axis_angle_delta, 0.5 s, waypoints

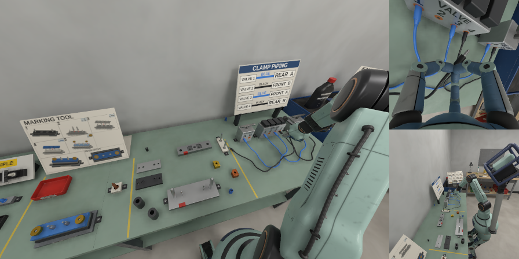R 404 -486 103, 38 -31 -87, -20 -95 25, 0, tips 0 -9 134, 6 3 131, -7 7 134. Base. Head -15 45. Camera 49 189 673, 68 -18 -71, -26 -97 0

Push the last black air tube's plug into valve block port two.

position: 0.3 3.0 -5.7; rotation: -0.10 -0.20 0.98 33.5; gripper: 0.0; thumb: 0.0 0.8 -0.5; index: -0.5 -0.3 -0.3; middle: 1.0 -0.9 -0.8
base: 0.0 0.0 0.0
